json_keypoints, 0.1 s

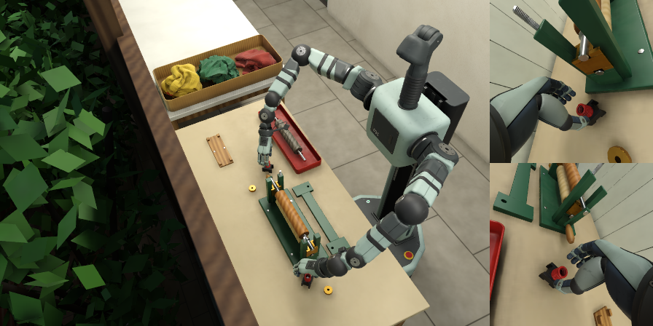R 492 -269 75, -5 6 -100, 66 75 1, 45, tips 12 10 104, 18 68 106, 4 68 105, -11 69 103. L 587 274 74, 0 0 -100, -67 74 0, 45, tips 13 -10 104, 18 -68 106, 3 -68 105, -10 -69 103. Base. Camera 914 783 1487, -18 -60 -78, -92 39 -9
{"right": {"points": [498.3, -275.7, 194.2, 470.8, -293.0, 74.2, 513.9, -244.0, 75.0], "thumb": [12.5, 10.0, 104.1], "index": [18.0, 67.9, 105.5], "middle": [3.6, 67.8, 105.2], "ring": [-11.0, 68.5, 102.6]}, "left": {"points": [586.5, 274.2, 193.5, 564.8, 298.1, 73.4, 608.6, 249.6, 73.6], "thumb": [13.0, -10.2, 104.4], "index": [17.5, -68.1, 105.7], "middle": [3.0, -68.3, 105.5], "ring": [-10.2, -69.4, 102.7]}, "base": [0.0, 0.0, 0.000]}

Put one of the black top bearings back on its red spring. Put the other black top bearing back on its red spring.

{"right": {"points": [499.7, -275.8, 168.6, 472.1, -293.3, 48.6, 515.3, -244.1, 49.4], "thumb": [12.2, 9.9, 104.2], "index": [18.0, 67.6, 105.1], "middle": [3.7, 67.9, 105.2], "ring": [-11.0, 68.1, 102.2]}, "left": {"points": [586.0, 274.3, 168.5, 564.5, 298.2, 48.4, 607.7, 249.6, 48.6], "thumb": [12.9, -10.5, 104.4], "index": [17.5, -68.4, 105.7], "middle": [3.0, -68.7, 105.6], "ring": [-10.2, -70.1, 102.6]}, "base": [0.2, 0.0, 0.000]}
